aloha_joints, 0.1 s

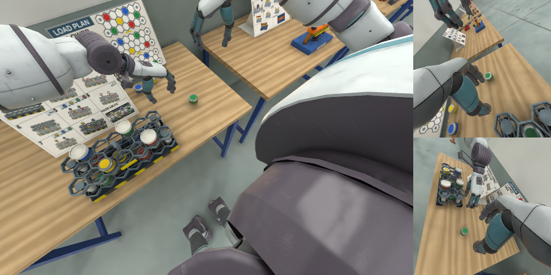R joints 29 73 -1 119 98 -79 -24, 519 -389 325, 0 -1 -100, 56 83 -1, 67, tips 22 14 153, 34 101 155, 9 102 155. L joints 106 24 -107 106 89 -37 0, 563 -157 179, 0 1 -100, -13 99 1, 66, tips 21 -15 153, 33 -101 155, 9 -102 155. Torso joints 544. Base. Head -38 64. Camera 109 -38 651, 34 -27 -90, -62 -79 0
[1.853, 0.414, -1.874, 1.856, 1.552, -0.654, -0.004, 0.55, 0.021, -0.015, 0.153, 0.033, -0.101, 0.155, 0.009, -0.102, 0.155, 0.510, 1.282, -0.013, 2.075, 1.717, -1.371, -0.422, 0.56, 0.022, 0.014, 0.153, 0.034, 0.101, 0.155, 0.009, 0.102, 0.155, 0.544, 0.000, 0.000, 0.000, -0.667, 1.123]

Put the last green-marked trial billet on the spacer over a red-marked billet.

[1.822, 0.297, -1.877, 1.765, 1.505, -0.631, 0.053, 0.55, 0.021, -0.015, 0.153, 0.033, -0.101, 0.155, 0.009, -0.102, 0.155, 0.504, 1.282, -0.008, 2.075, 1.718, -1.368, -0.424, 0.56, 0.021, 0.014, 0.153, 0.034, 0.102, 0.155, 0.009, 0.101, 0.155, 0.545, 0.000, 0.000, 0.000, -0.667, 1.123]
